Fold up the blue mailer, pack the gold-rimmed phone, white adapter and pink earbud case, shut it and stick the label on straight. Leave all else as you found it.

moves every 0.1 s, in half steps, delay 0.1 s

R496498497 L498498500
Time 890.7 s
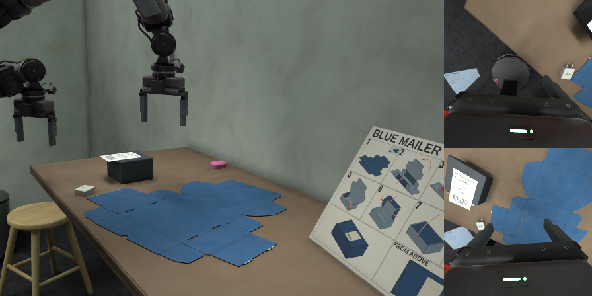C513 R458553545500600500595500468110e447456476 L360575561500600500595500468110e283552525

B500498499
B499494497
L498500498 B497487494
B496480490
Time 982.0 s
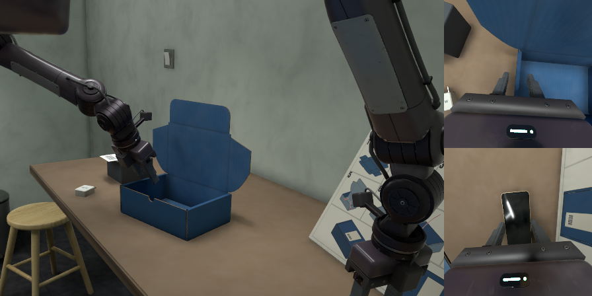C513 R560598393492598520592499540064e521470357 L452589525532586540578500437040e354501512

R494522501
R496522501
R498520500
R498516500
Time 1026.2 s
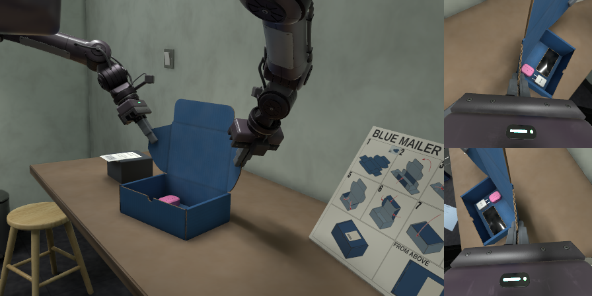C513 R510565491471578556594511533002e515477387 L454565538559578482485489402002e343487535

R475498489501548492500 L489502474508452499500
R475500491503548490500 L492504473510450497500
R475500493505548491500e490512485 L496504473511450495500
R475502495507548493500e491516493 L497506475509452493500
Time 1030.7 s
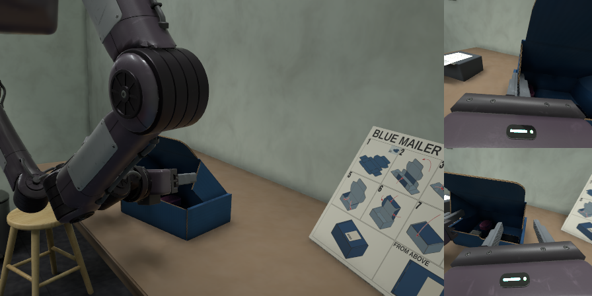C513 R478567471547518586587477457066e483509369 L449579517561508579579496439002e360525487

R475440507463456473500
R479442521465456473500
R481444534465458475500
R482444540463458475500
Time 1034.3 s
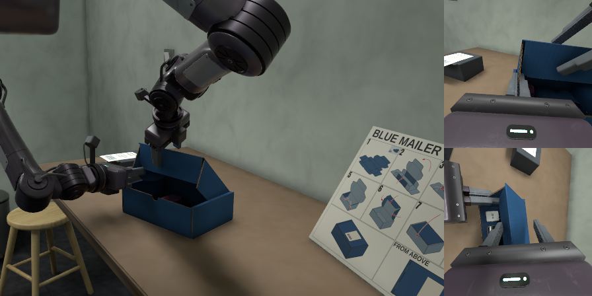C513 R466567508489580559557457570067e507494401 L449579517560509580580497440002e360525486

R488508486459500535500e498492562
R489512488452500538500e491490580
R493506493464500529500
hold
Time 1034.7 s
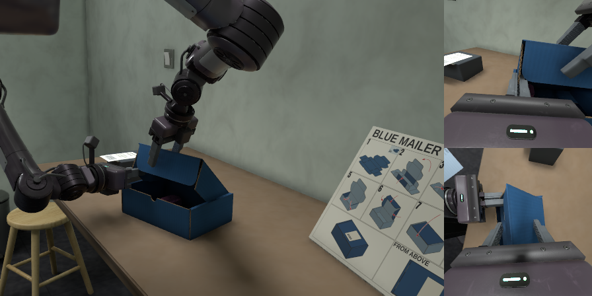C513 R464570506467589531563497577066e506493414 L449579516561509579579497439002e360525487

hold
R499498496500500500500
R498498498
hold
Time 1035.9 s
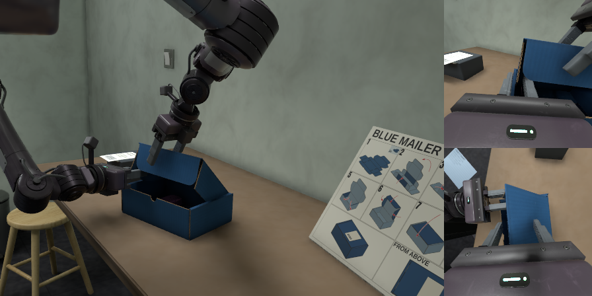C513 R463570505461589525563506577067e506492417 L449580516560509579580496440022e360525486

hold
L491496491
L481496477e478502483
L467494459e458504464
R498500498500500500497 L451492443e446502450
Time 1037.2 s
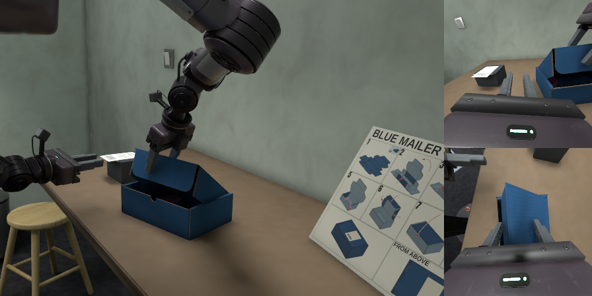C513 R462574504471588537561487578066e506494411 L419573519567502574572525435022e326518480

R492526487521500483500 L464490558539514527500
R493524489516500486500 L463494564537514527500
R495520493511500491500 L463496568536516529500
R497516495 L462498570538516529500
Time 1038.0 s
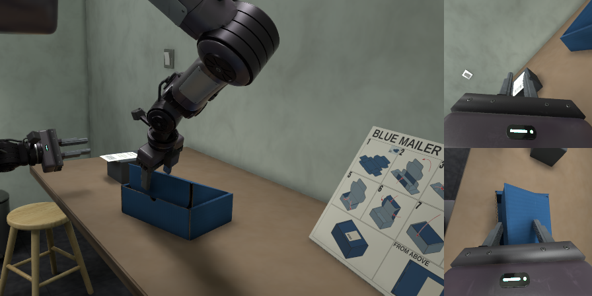C513 R460580502482584551558467574066e505497401 L403572548583497555532583455022e317506500

L474506555537514527500
L479508550539516527500
L488510543537514527500
L495510534533512525500
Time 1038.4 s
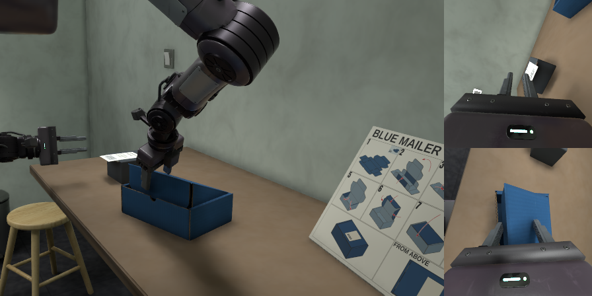C513 R460581502482584551558467574066e505497401 L398573561589501545509597480022e318502507

L503510525526510520500
L506510517518508515500
L507508509509504509500
hold
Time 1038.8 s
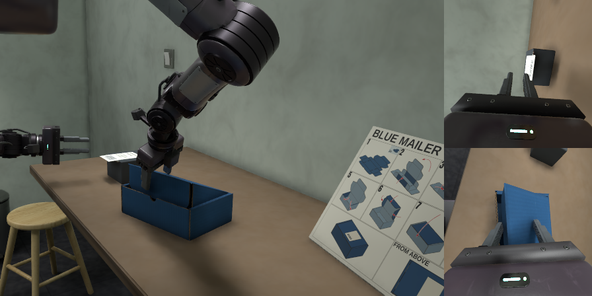C513 R460581502482584551558467574066e505497401 L398576566592506539494600497022e321502511

hold
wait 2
L501498496
L503496496
L503498496502500500500
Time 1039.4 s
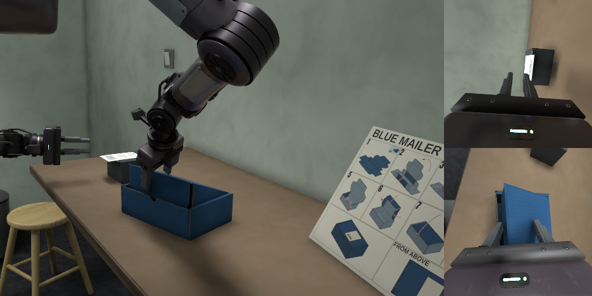C513 R460581502482584551558467574066e505497401 L398576566592507539494600497022e321501511

hold
hold
R499504496495500503526 L502506498
R495504491491500507500 L506516501
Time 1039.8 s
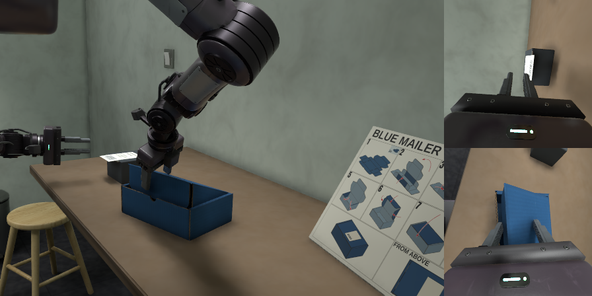C513 R460581502482584551558467574067e505497401 L399576566592507539494600498022e321501511

R492506487489500509500 L510526501
R490508485491500509500 L512534504
R492508487493500507500 L521534507
R492512487491500505500 L531528510
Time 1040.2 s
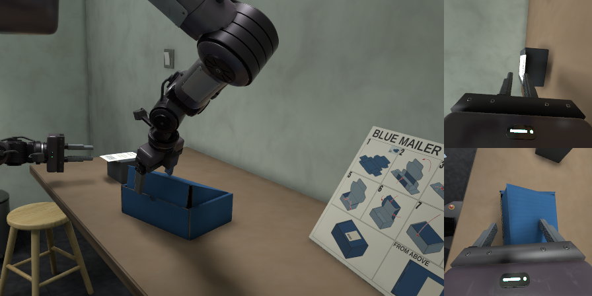C513 R459582500478586546560475576093e504498402 L401583568592507539494600498022e327508508

R491514489491500507500 L535516513
R493514491491500507500 L535506513
R495516491491500507500 L529500510
R495516493493500507500 L521500507
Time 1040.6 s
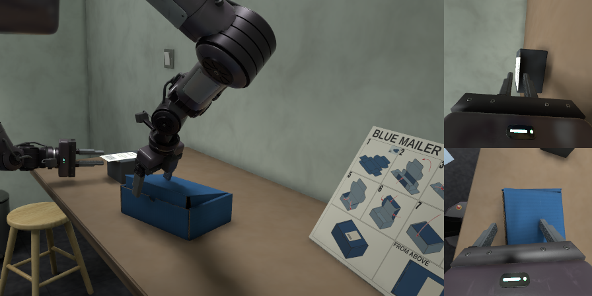C513 R458584499474588541561482577093e504498404 L409586571592507539494600498022e336513507

R497516494 L510500501
R497514495498498502500
R499512496
L500498498
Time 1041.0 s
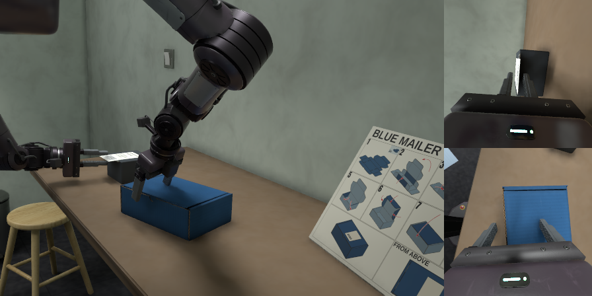C513 R458587498472588539561485578093e503499405 L411587571592507539494600498022e338513507

R497492495
R501476496
R514454500498502498500
R530444502497502494500
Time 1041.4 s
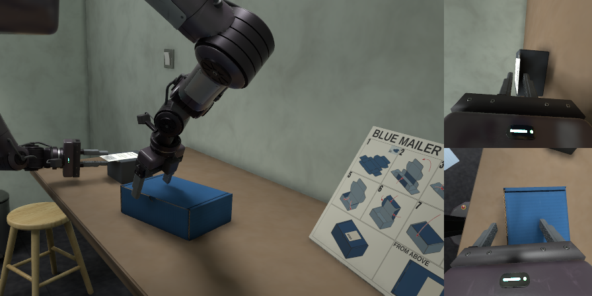C513 R458584498472588538561486578092e503499405 L411587572592507539494600498022e339514507

R558456504493502489500
R582472505492502485500
R586482508492502485500
R578486507492502487500
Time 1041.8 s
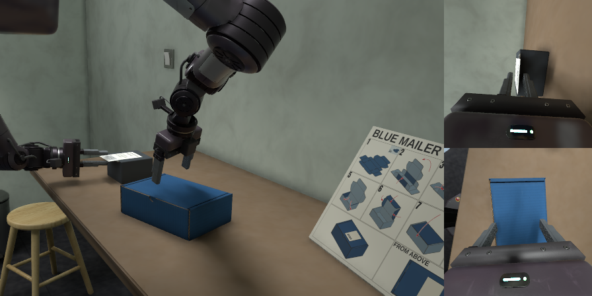C513 R472576499482592534561484577092e507493406 L411587571592507539494600498022e338513507

R558488504493502489500
R536490501497502492500e508484515
R518496498499500496500
hold
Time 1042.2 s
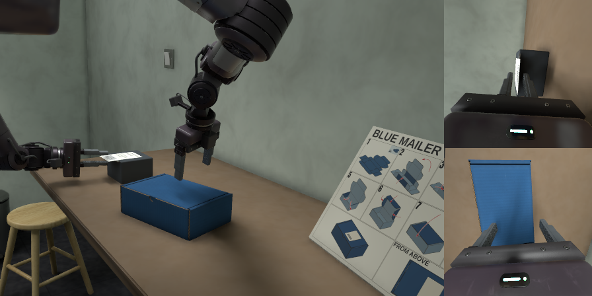C513 R484574501489595531561482577092e509489409 L411587572592507539494600498022e338513507

hold
R498498498
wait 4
R501500496
hold
hold
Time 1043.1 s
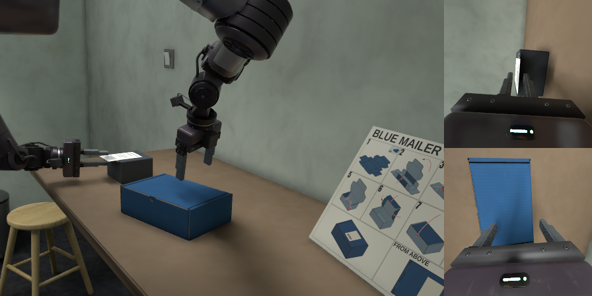C513 R484574501489595530561482578092e510489409 L411587572592507539494600498022e338513507

R500498498
R500498498500500500460 L500496498500500500478
R500498498500500500460
R498498498500500500460
hold
R500498498500500500460
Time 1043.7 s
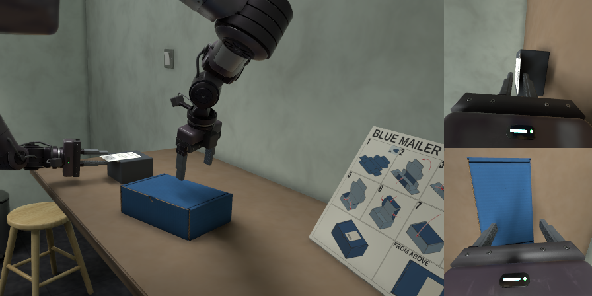C513 R484574501489595530561483578089e510489409 L411587572592507539494600497014e338513508

R500500498500500500460
R500500498500500500460 L499500496
R499500496500500500460
R499498496500500500460
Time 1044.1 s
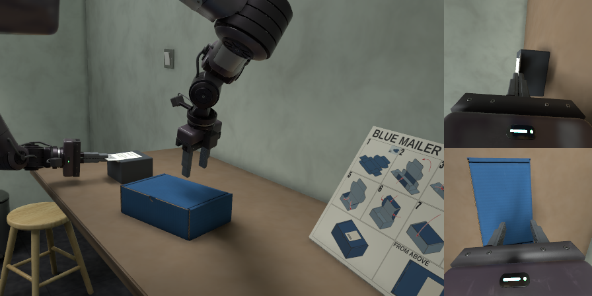C513 R484574501489595530561483578052e510489409 L411587572592507539494600497000e338513507

R500498498500500500463
R500498498
hold
hold
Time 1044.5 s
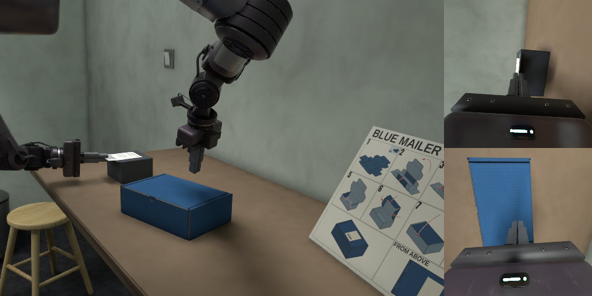C513 R484574501489595530561483578000e510489409 L411587572592506539494600497000e338513507

hold
R503498492 L499492496
R510498487 L495476495
R515498482 L493454493e455458534
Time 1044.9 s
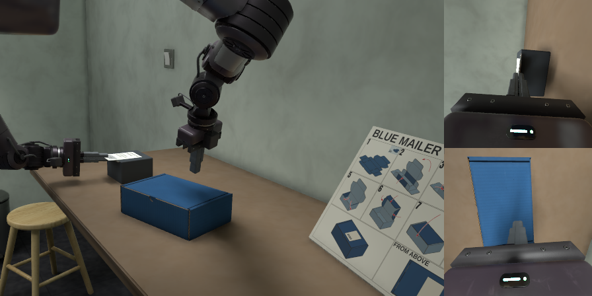C513 R485574500489595530561483578000e510489409 L411585572592507539494600497000e337513508

R517498478502502500500 L491432493
R512498484 L505432476500498500500
L531454448500494500500
R500500498 L554474427500492500500
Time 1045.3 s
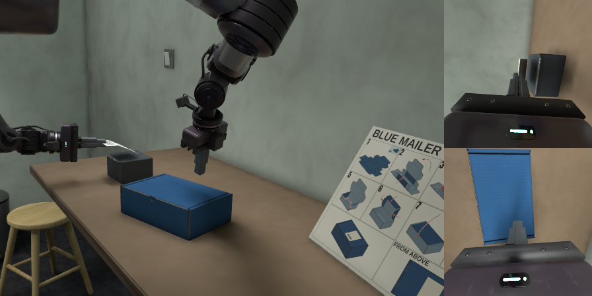C513 R488573497489595531561482577000e511488405 L411573568591507541493600497000e325501516

L561488420500492498500
L561494420500492498500
L561498420500494500500
L559498419502496500500
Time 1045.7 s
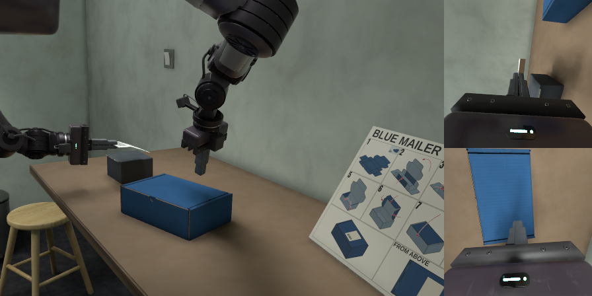C513 R488574497489595531561483577000e511488405 L425571551588507546494600496000e324501514

L559500419500496500500e533536480
L559502421500494500500e537538477
L561500422500494498500e540540471
R500498498 L559502419500494500500
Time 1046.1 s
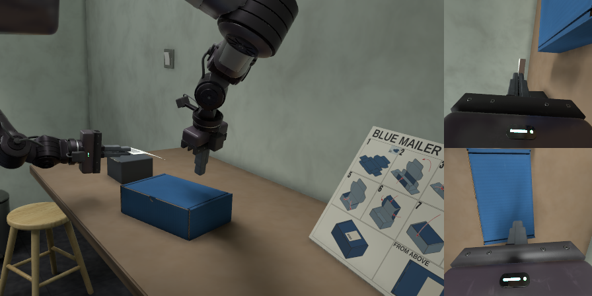C513 R488574497489595531561483577000e511488405 L438571533586507550494600497000e330509509

L559502419500494500500
L559502419500496500500
L557502421500496500500
L557504421500494500500
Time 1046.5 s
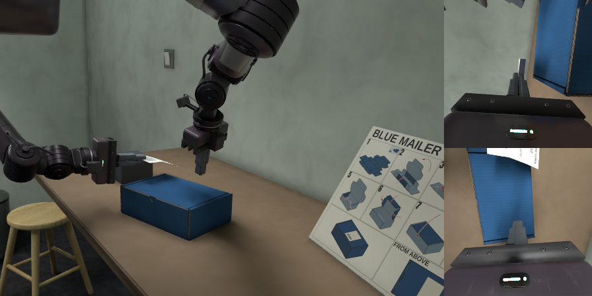C513 R488574497489595531561482577000e511488405 L452572516584507553494600496000e340518500

L559504421500492500500
L557506425500492500500e567524437
L550506432500492500500
L540508445500494500500
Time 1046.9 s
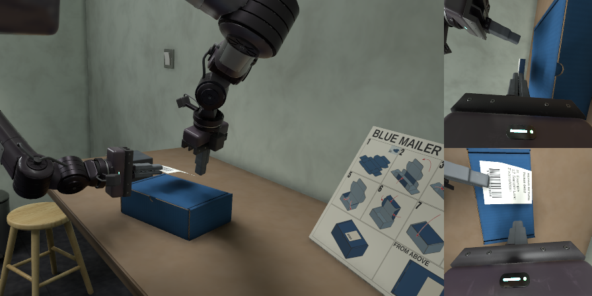C513 R488574497489595531561482577000e511488405 L465573499581507558494600496000e353525486

L527512461500496500500
L513510478500496500500
hold
hold
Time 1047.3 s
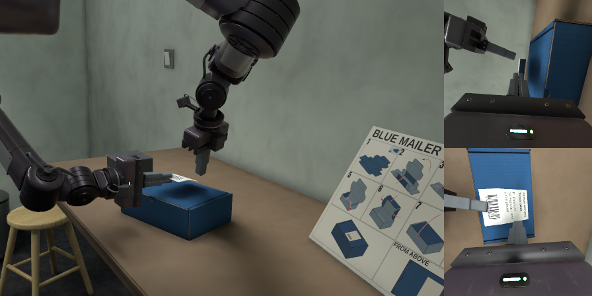C513 R488574497488594531561482577000e511488405 L471576491579507561494600496000e363526475

hold
hold
hold
hold
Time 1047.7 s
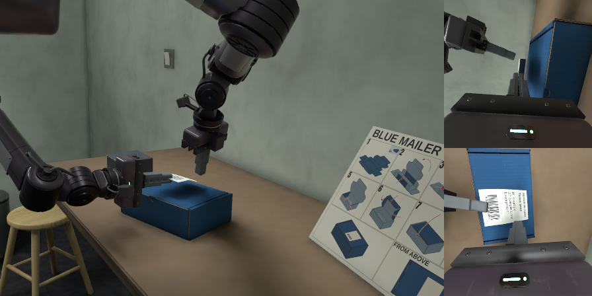C513 R488574497489595531561483577000e511488405 L470576492579507561494600496000e363526475

L496498501
hold
hold
hold
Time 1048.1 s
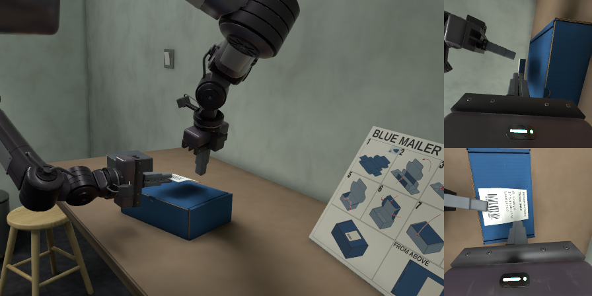C513 R488574497489594531561482577000e511488405 L470575492579507561494600496000e362526475

L496508499
R498500502498500498500 L494518499500502500500
R492502511497500495500 L494522497
R486504526495502493500 L492522497
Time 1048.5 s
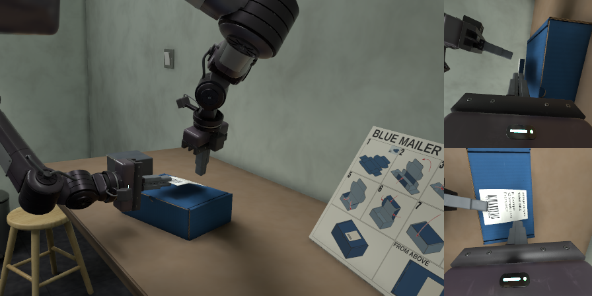C513 R488574497489595530561483577000e511488405 L470578492579507560494600496000e363526474

R482506544490504486500 L492520497
R476512557486504484500 L494518497
R476524559486504482500 L496512499
R479536552488504484500
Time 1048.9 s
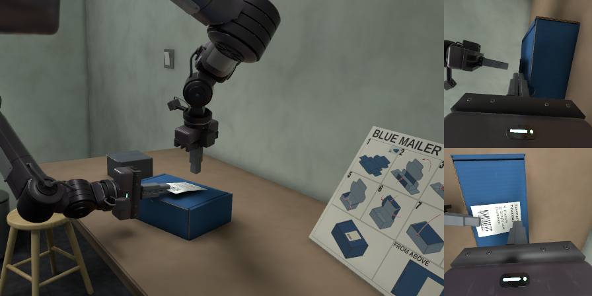C513 R484577508499597522561483577000e506490420 L469583491579507560494600496000e366526471

R486538530493502491500
R493534509 L496498497
R498528498500500498500
R500518498
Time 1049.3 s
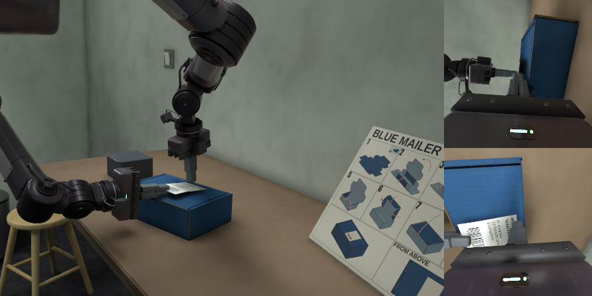C513 R482585513505598518561483577000e498493432 L469583491580507560494600496000e366526470

R498510498
hold
hold
L498496498500500500514
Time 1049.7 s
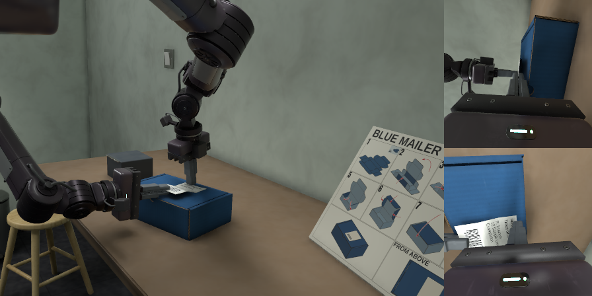C513 R482586513506598518561483577000e498493433 L469583491579507560494600496000e366526470

L498494498
L498492498
L496490497
L488494496
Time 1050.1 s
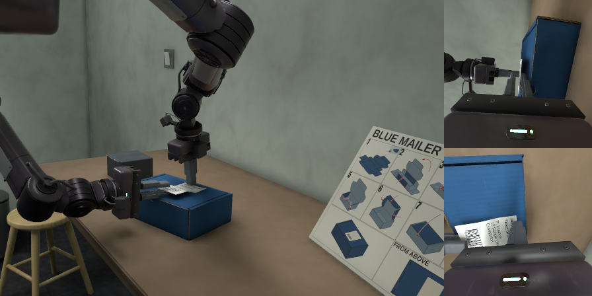C513 R482586513506598518561483577000e497493433 L469582491579507560494600495014e365526471

L477498493
L471498492
L473498494e476500495
L474504500e479500493
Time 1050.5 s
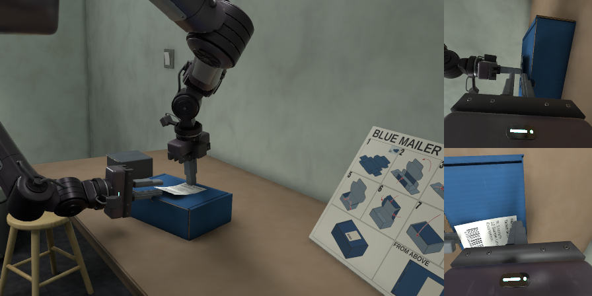C513 R482586513506598518561483577000e497493433 L464581490579507560494600496014e361526472

L475510505
L479512509
R497504495 L482514512
R490504486 L489510509
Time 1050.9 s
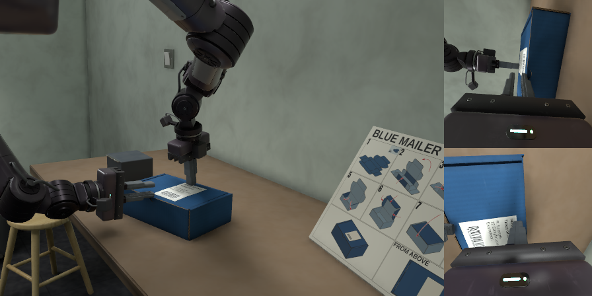C513 R482586513506598518561483577000e497493433 L460583491580507560495600496013e358526471

R479506473
R469506461
R466508457
R464508457
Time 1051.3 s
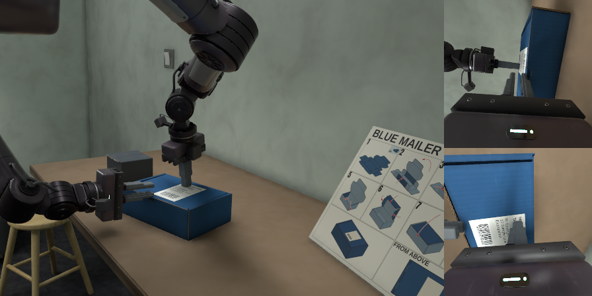C513 R478586508506598519561481577000e499494429 L460583491580506560496600496012e357526471

R464506457
R462506454
R464506457e507504481
R465508459
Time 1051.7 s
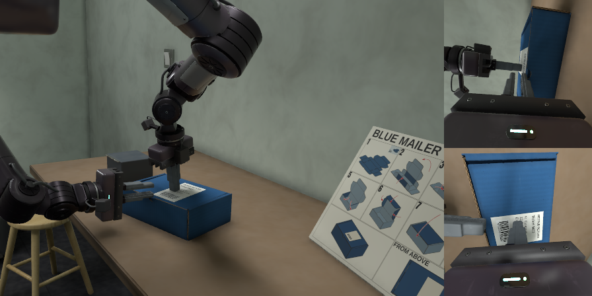C513 R471587500506598519561481577000e500496424 L460583491580506560496600496012e357526471

R469506463
R477506473
hold
hold
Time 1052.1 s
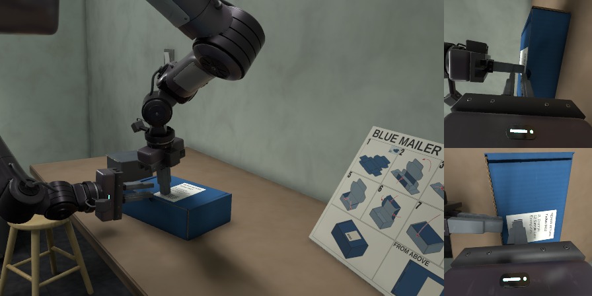C513 R467587495506598519561481577000e501497420 L460583491580506560496600496012e357526471

hold
R495490495498500502540 L493498507500498502538
R497472494 L493486507
R512452487502500502500 L488470502497500504500
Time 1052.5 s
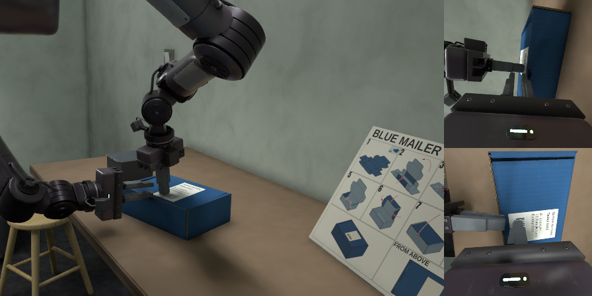C513 R466586494506598518561482577000e501497420 L459583492579507560495600496014e357526472

R526444475506500503500 L478460499495500505500
R544450458507498505500 L456466500488500511500
R558460443509496505500 L436476499482500514500
R565466438511498506500 L427480500480500515500
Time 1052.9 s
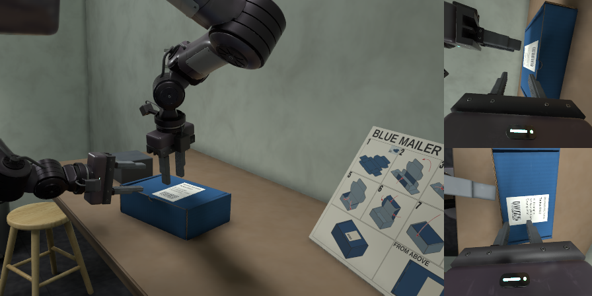C513 R474575487503597522561481577040e508492411 L452576492579516559488599489050e346525479

R563468440511498506500 L427482500480500515500
R560470446511498506500 L435484501482500514500e442468539
R553472451509498505500 L445486503484500512500e457472533
R539478463507498505500 L461490503489498509500
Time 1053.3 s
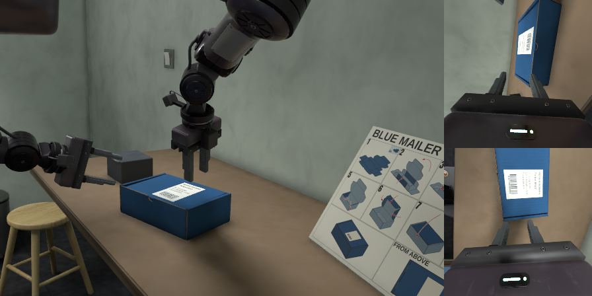C513 R488568474498595530561477576040e513482388 L437572492576534556477594474050e329518488

R525486477506498503500 L474494500493500505500
R512494487 L486496500495500503500
hold
L498500500
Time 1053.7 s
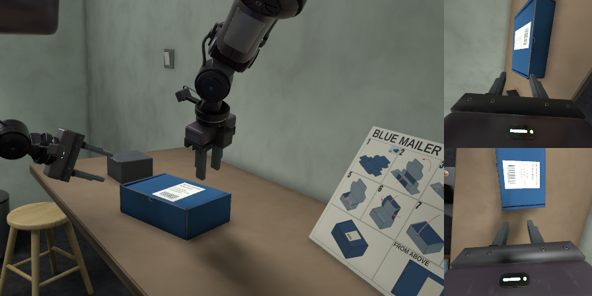C513 R494565470496594534560475576040e513476378 L432571492574540554473591469050e324514491

hold
hold
hold
R496500499
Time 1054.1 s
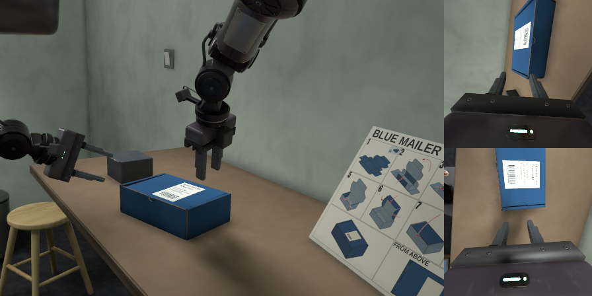C513 R494566470496594534560476576040e513476378 L432571492574540554473591469050e324514491

hold
hold
hold
hold
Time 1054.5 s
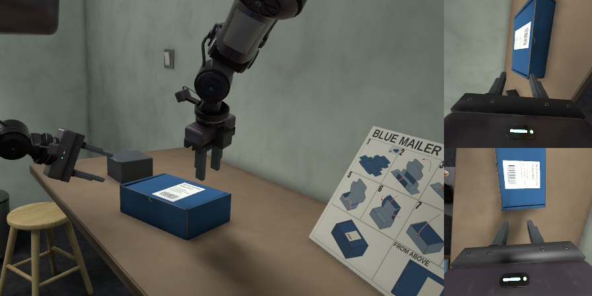C513 R493566470496594534560476576040e513476378 L432571492574540554473591469050e324514491

done
